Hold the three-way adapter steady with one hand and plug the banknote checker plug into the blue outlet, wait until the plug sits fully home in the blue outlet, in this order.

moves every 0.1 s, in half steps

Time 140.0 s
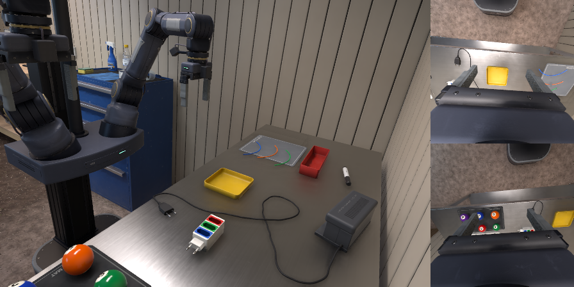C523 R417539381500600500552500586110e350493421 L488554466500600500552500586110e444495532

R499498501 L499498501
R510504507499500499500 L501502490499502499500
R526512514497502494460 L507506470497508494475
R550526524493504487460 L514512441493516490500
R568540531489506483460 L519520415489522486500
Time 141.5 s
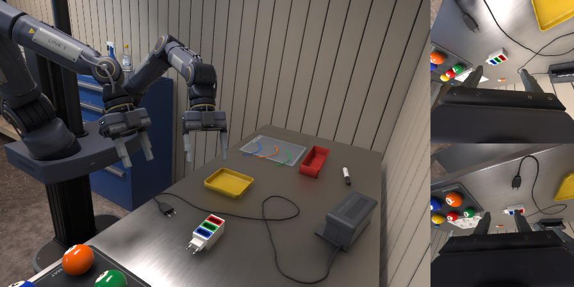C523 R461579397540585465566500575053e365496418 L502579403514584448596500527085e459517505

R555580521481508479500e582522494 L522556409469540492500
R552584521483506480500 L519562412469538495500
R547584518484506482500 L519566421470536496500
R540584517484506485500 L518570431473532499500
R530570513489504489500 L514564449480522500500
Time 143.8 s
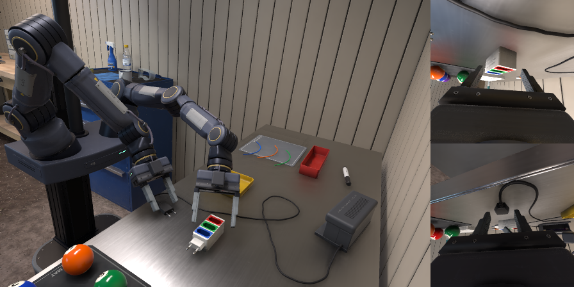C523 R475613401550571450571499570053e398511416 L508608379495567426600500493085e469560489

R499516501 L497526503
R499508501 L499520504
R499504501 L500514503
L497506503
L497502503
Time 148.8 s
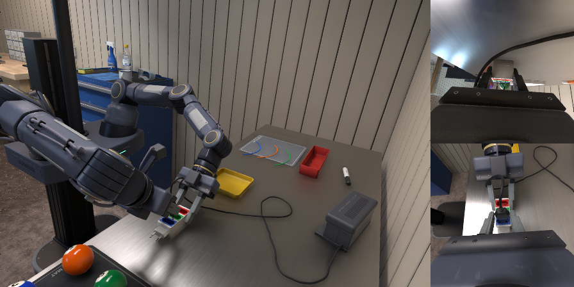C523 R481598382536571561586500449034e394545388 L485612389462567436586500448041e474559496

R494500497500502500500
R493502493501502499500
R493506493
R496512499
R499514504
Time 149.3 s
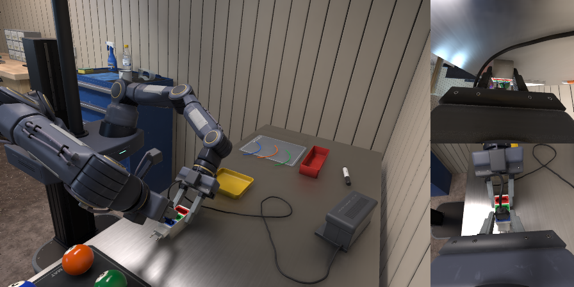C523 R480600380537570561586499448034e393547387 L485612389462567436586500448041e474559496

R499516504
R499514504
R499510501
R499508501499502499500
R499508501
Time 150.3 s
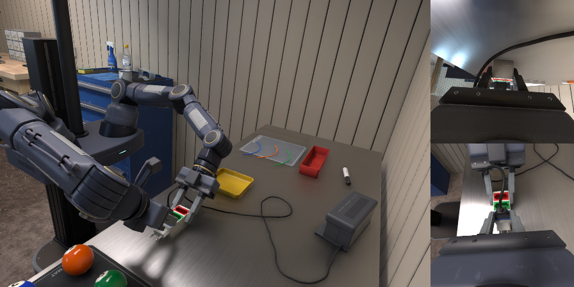C523 R480605380538570560585499448034e392548386 L485612389462567436586500448041e474559496

hold
hold
R497502503499500501514
R497502503500500500506
hold
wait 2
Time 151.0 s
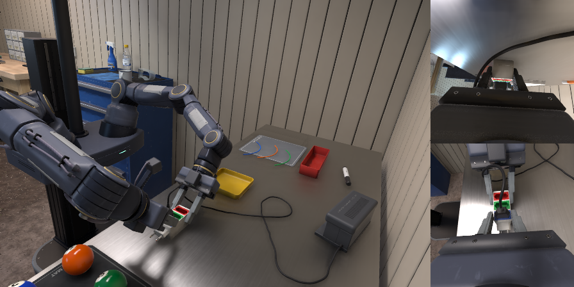C523 R480605380538570561585499448039e392549386 L485612389462567436586500448041e474559496

R500498503
R500496503
R501488507
R504480513
R504480513
R503486508
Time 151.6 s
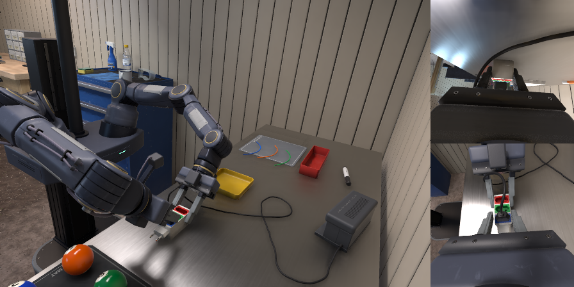C523 R481603382538570560585499448040e392547387 L485612389462567436586500448041e474559496

hold
hold
R500498503500500500460
hold
R499498504
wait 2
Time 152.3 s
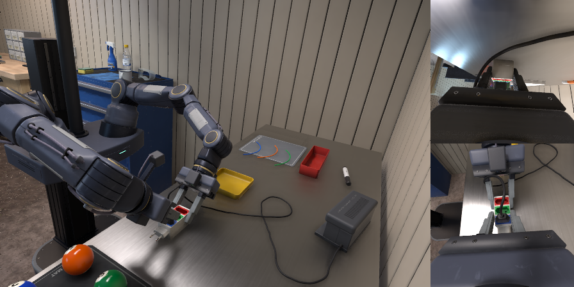C523 R481602382538570561585499448034e393547387 L485612389462567436586500448041e474559496

hold
hold
R499504501
R499510501
R499516501
R499518501
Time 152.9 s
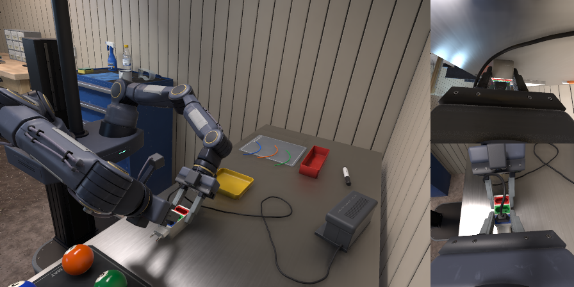C523 R481603382538570561585499448033e393547387 L485612389462567436586500448041e474559496

R499518501
R499520501
R499520501
R499518501
R499516501
hold
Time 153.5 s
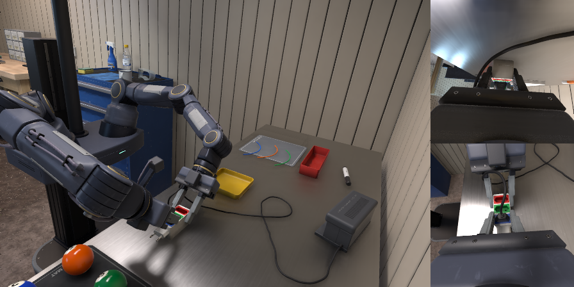C523 R481605382538569561585499448033e393549386 L485612389462567436586500449041e474559496

R499510501496500501500
R497504503
R497500503
R499496501
hold
hold
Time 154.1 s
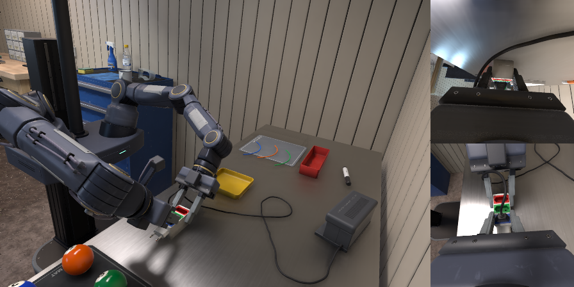C523 R481605382538570560585499448033e393548387 L485612389462567436586500448041e474559496

hold
hold
R497494503e500506497
Re500506497
hold
R499494504
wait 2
R497498503500500500517
R497500503 L500502503501500499519
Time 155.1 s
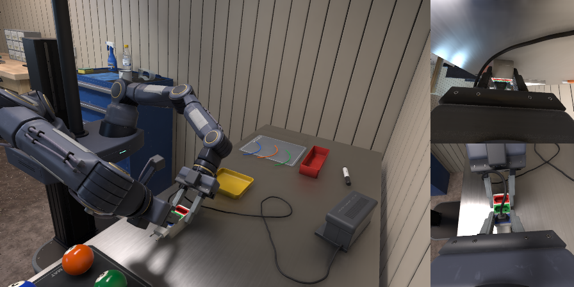C523 R481605382538571560585499448033e392548386 L485612389461566436586500448041e475559497

hold
hold
hold
L499498501
hold
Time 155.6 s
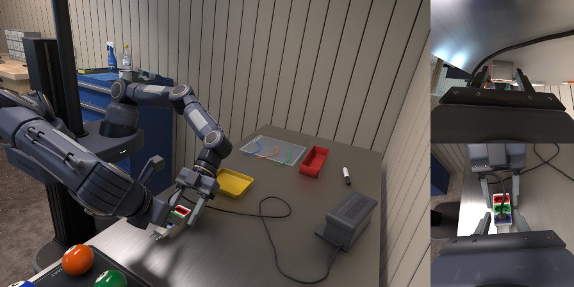C523 R481605382538571560585499448050e392548386 L485613389462567437586500448060e474559496

R499498501
R493488493
R484474482 L500496506
R472454466493500504500 L504486516
R462444456485500510500 L513474527
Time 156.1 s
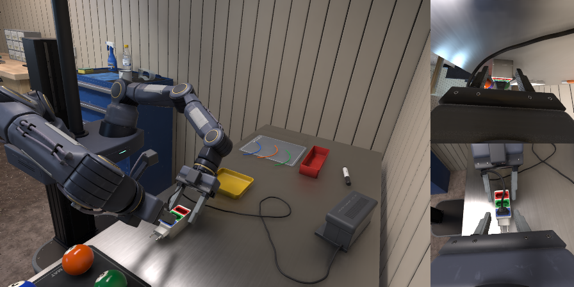C523 R477599376536573558585499448050e391546386 L486611391462567436586500448060e475558497

R457436452479500513500 L523456542501500499500
R453438451476500516500 L530444555506500497500
R452438452476498516500 L531438562510500496500
R452438452476500516500 L531438562511500494500
R453438451477500514500 L533436563511500494500e504460535
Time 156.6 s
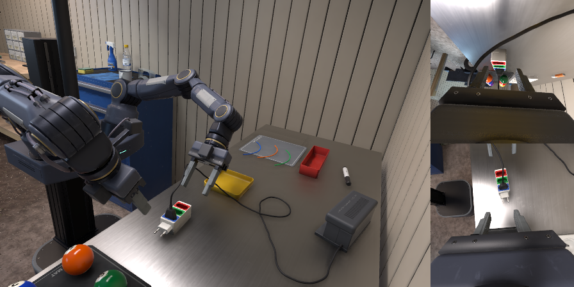C523 R465583363526588541585500448050e390535390 L494597404465573441586500449060e478546507

R456442456479500513500 L533436563511500494500
R467458468485500510500 L533440561510500496500
R479474482492500506500 L530444555508500494500
R490488493 L523458542507500496500
L513474527
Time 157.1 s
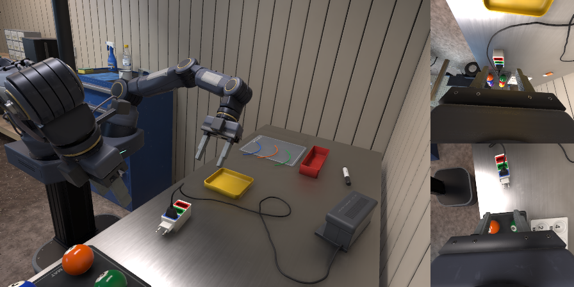C523 R459575356520592533585500448050e392533392 L502584417468578446586500449060e478537515

L506486514
hold
hold
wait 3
R497502506
hold
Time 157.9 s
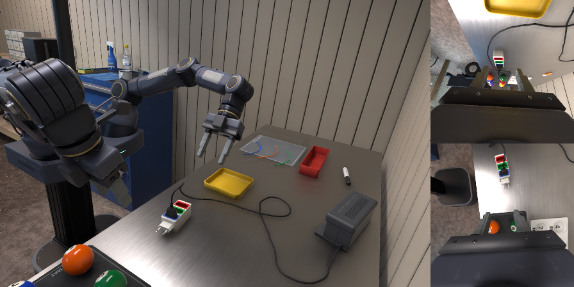C523 R459575356520592533585500448050e392533392 L503583418468578447586500449060e478536515

hold
hold
hold
hold
hold
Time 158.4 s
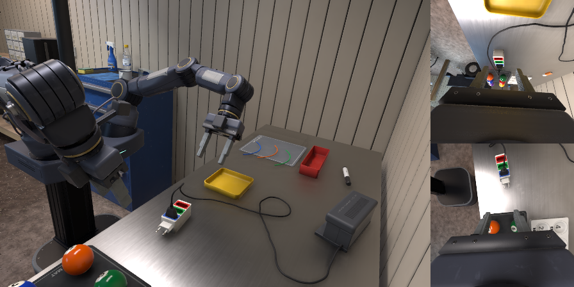C523 R459575356520592533585500448050e392533392 L503583418468578447586500449060e478536515

hold
hold
hold
hold
hold
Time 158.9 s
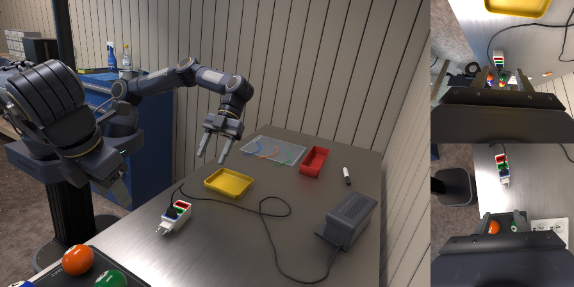C523 R459575356520592533585500448050e392533392 L503583418468578447586500449060e478536515

hold
hold
hold
hold
hold
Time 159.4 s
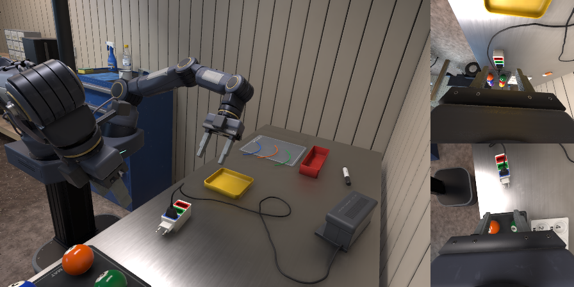C523 R459575356520592533585500448050e392533392 L503583418468578447586500449060e478536515

done
